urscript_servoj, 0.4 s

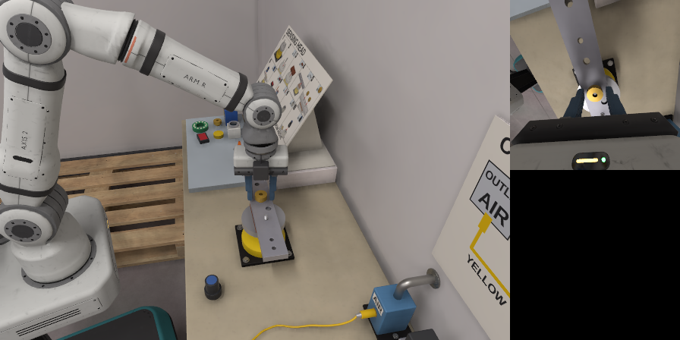R joints 17 17 105 0 58 98, 523 -144 119, 0 0 -100, 91 -42 0, 38. Torso joints 433. Camera 267 -688 673, 32 71 -63, 91 -42 -2
servoj([0.3013, 0.2962, 1.8401, -0.0010, 1.0080, 1.7089])
rq_move(166)
set_torso([0.433])

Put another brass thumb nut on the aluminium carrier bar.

servoj([0.2633, 0.2434, 1.7757, -0.0015, 1.1249, 1.7470])
rq_move(152)
